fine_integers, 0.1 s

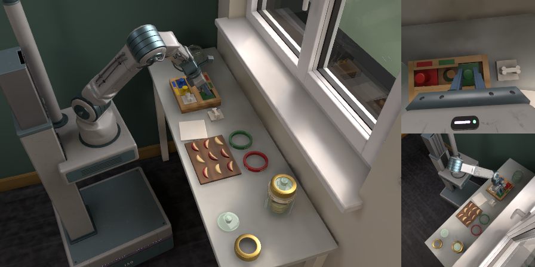R 550 0 56, 46 -8 -88, -17 -98 0, 23. Base. Camera -58 -1118 1079, 32 63 -71, 89 -46 -1
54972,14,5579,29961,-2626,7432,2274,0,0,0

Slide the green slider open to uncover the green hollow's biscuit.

54977,30,5570,29965,-2625,7440,3723,1,0,0
